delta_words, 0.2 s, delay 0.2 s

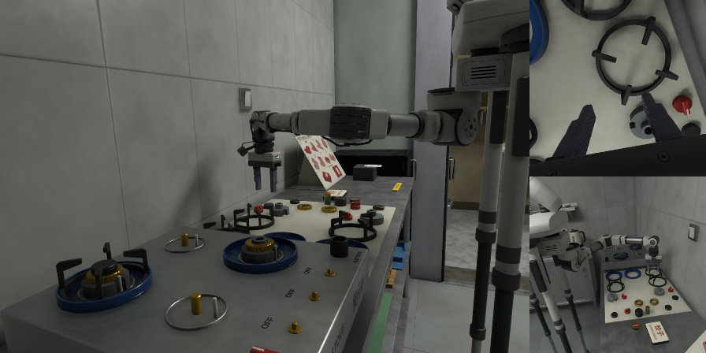R -9 237 1118, 0 100 0, -74 0 67, 58. Base. Camera 372, -1 18 98, 100 5 0

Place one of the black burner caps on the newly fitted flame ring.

R right 3 down 31 away 98 ccw 3 B500500500
